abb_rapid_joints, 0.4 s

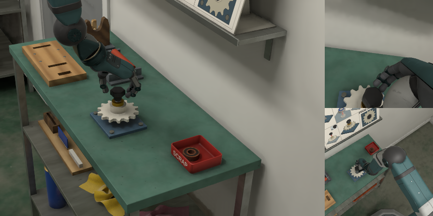R joints -3 71 100 -28 34, 605 58 103, 6 34 -94, 91 -40 -9, 44, tips 14 17 125, 24 77 125, 7 75 125. Torso joints 889. Camera 244 -1117 789, 33 79 -52, 93 -37 3
MoveAbsJ [-2.8,71.1,100.3,-28.1,34.0], vmax, fine, tool0;
g_MoveTo 44.1;
Set_thumb [14.5,16.8,124.6];
Set_index [23.8,76.6,125.5];
Set_middle [6.5,75.3,124.6];
Set_torso [889.4];

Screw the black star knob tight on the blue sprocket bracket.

MoveAbsJ [-2.9,69.9,101.1,-27.7,32.3], vmax, fine, tool0;
g_MoveTo 48.3;
Set_thumb [15.4,14.5,124.6];
Set_index [23.8,78.6,125.4];
Set_middle [6.5,78.0,125.2];
